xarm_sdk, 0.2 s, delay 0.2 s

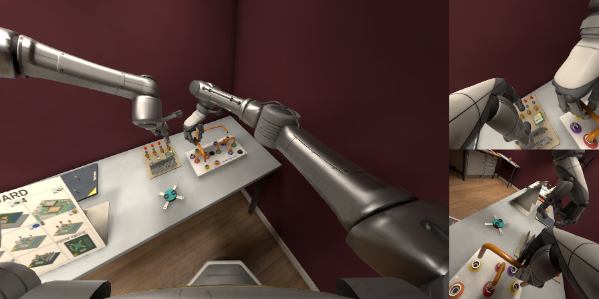R 671 136 943, -4 -3 -100, -46 89 -1, 7, tips 17 39 135, 26 61 136, 7 62 135, -11 46 60. L 623 252 1010, 7 -5 -100, -85 -52 -3, 13, tips 16 -30 122, 18 -71 124, 7 -47 80, -11 -43 71. Base. Camera 137 2 1456, 68 -1 -74, -1 -100 0
right.set_servo_cartesian([671.4, 135.6, 943.4, -179.3, -2.7, -152.7])
right.set_gripper_position(56)
right.move_thumb(16.5, 38.7, 134.6)
right.move_index(25.9, 61.5, 136.5)
right.move_middle(6.7, 61.8, 135.0)
right.move_ring(-10.8, 46.2, 60.1)
left.set_servo_cartesian([623.0, 252.5, 1009.6, -178.2, -4.5, -58.9])
left.set_gripper_position(106)
left.move_thumb(16.3, -30.1, 122.1)
left.move_index(17.7, -71.3, 123.6)
left.move_middle(6.9, -47.2, 80.2)
left.move_ring(-10.7, -43.2, 71.0)
base.move(0.0, 0.0, 0.0)

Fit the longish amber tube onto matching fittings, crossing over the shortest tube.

right.set_servo_cartesian([673.0, 135.8, 923.7, -180.9, -0.8, -149.2])
right.set_gripper_position(0)
right.move_thumb(15.6, 56.7, 128.5)
right.move_index(24.0, 50.0, 132.8)
right.move_middle(5.9, 54.3, 131.3)
right.move_ring(-10.8, 45.7, 60.3)
left.set_servo_cartesian([622.8, 252.4, 1009.7, -178.2, -4.5, -58.9])
left.set_gripper_position(103)
left.move_thumb(16.6, -29.2, 122.1)
left.move_index(17.7, -71.9, 123.5)
left.move_middle(6.8, -47.4, 80.4)
left.move_ring(-10.8, -43.2, 70.6)
base.move(0.0, 0.1, 0.0)
